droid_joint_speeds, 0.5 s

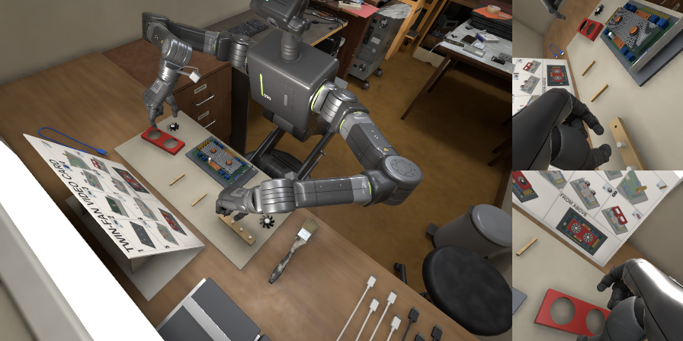R joints 116 57 -80 127 73 -89 69, 480 -194 920, 0 1 -100, 100 0 0, 44, tips 15 6 124, 15 87 125, 6 44 74, -10 40 66, -21 39 60. L joints 117 54 -97 92 123 -63 -60, 556 200 881, 20 0 -98, -1 100 0, 5, tips 15 -32 124, 16 -61 125, 6 -43 74, -10 -40 66, -21 -39 59. Torso joints 140. Base. Camera 786 416 1531, -48 -33 -81, -66 75 9

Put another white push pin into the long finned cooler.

[-0.01, 0.00, 0.00, 0.00, -0.01, 0.00, 0.00, 0.55, 0.000, 0.000, 0.000, 0.000, 0.000, 0.000, 0.000, 0.000, 0.000, 0.000, 0.000, 0.000, 0.000, 0.000, 0.000, -0.02, 0.01, -0.01, -0.02, 0.00, 0.01, -0.03, 0.94, 0.000, 0.000, 0.000, 0.000, 0.000, 0.000, 0.000, 0.000, 0.000, 0.000, 0.000, 0.000, 0.000, 0.000, 0.000, 0.002, 0.000, 0.000, 0.000]
